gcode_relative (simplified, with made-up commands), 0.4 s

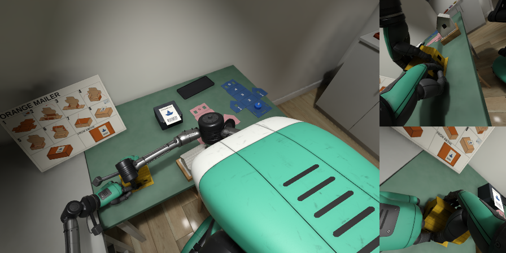R 518 83 52, -8 5 -100, 90 -42 -9, 78, tips 12 0 124, 21 93 125, 3 93 125, -13 94 121, -28 92 108. L 488 158 1, -1 -25 -97, 2 97 -25, 0, tips 32 -78 94, 29 -108 122, 5 -40 64, -10 -38 59, -22 -38 55. Base. Camera 91 170 861, 40 -44 -80, -75 -66 -2

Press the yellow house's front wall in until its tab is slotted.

T1 G91 G1 X-0.6 Y0.6 Z-2.7 A-0.7 B-1.5 C0.1 S63.6
T1 M100 (little) -1.0 0.0 -0.5
T2 G91 G1 X-3.2 Y1.7 Z0.2
T2 M100 (index) 0.4 -1.1 -0.9
